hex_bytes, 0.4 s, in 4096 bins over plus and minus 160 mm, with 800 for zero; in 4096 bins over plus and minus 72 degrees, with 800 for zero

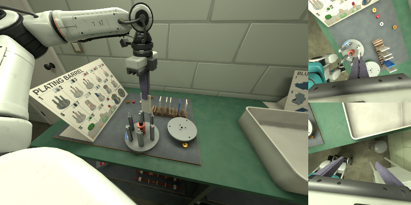R 462 199 -7, 0 100 0, 85 0 -53, 128. L -37 250 367, 0 100 0, 47 0 88, 3. Head 32 38. Camera 489, 0 62 79, 100 0 0

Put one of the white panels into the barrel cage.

8008008008008008000008057FD879800800800FFF800800
